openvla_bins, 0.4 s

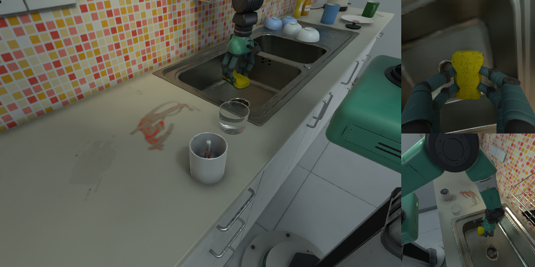R 135 -221 821, -3 73 68, -84 35 -41, 40, tips 18 -28 147, 18 27 148, -18 27 148, -18 -28 148. Camera 1262, 2 -74 -67

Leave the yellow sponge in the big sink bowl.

129 182 180 128 128 128 51 128 128 128 128 128 128 128 128 128 128 128 128
